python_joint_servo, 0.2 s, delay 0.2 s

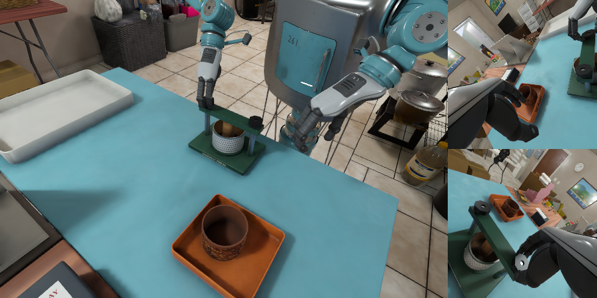R joints 103 34 -101 121 53 -58 62, 472 -38 147, 0 1 -100, 80 61 1, 27, tips 6 25 123, 22 66 125, 5 70 126. L joints 139 80 -124 139 69 -62 51, 434 278 217, 0 0 -100, -97 23 0, 52, tips 15 -13 125, 21 -80 125, 4 -81 125. Torso joints 230. Base. Camera 806 447 517, -46 -56 -69, -80 59 6
right.servo_j([1.797, 0.599, -1.771, 2.111, 0.929, -1.015, 1.079])
right.gripper.move(0.027)
right.move_thumb(0.006, 0.025, 0.123)
right.move_index(0.022, 0.066, 0.125)
right.move_middle(0.005, 0.070, 0.126)
left.servo_j([2.418, 1.395, -2.160, 2.418, 1.196, -1.079, 0.886])
left.gripper.move(0.052)
left.move_thumb(0.015, -0.013, 0.125)
left.move_index(0.021, -0.080, 0.125)
left.move_middle(0.004, -0.081, 0.125)
torso.move(0.230)
base.move(0.000, 0.000, 0.000)

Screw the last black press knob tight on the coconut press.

right.servo_j([1.799, 0.598, -1.770, 2.108, 0.926, -1.029, 1.090])
right.gripper.move(0.029)
right.move_thumb(0.006, 0.024, 0.123)
right.move_index(0.022, 0.068, 0.125)
right.move_middle(0.005, 0.071, 0.126)
left.servo_j([2.417, 1.393, -2.160, 2.418, 1.196, -1.079, 0.887])
left.move_thumb(0.016, -0.013, 0.124)
left.move_index(0.021, -0.081, 0.125)
